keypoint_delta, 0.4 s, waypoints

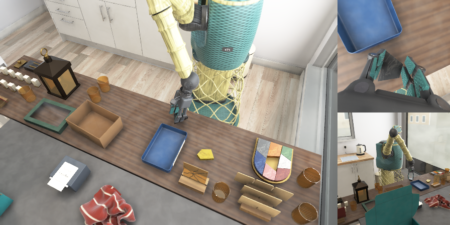R 21 943 729, -26 96 -12, -43 0 90, 52. Base. Camera 1002, -2 78 62, 100 2 0

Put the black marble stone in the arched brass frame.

R609461435510500504500499476 B500500500
